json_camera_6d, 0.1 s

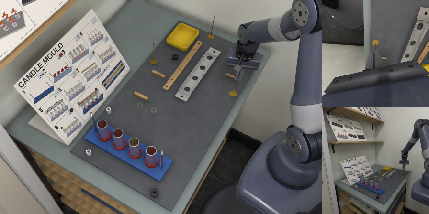R 289 -114 1338, -1 56 83, -99 -14 9, 2. Base. Camera 1166, 1 -56 -83
{"arm": {"position": [0.289, -0.114, 1.338], "rotation": [-0.165, 0.819, -0.550, -0.986, -0.141, 0.085], "gripper": 0.002}, "base": [0.000, 0.000, 0.000]}

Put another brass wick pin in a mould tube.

{"arm": {"position": [0.289, -0.117, 1.335], "rotation": [-0.165, 0.819, -0.550, -0.986, -0.142, 0.085], "gripper": 0.000}, "base": [0.000, 0.000, 0.000]}
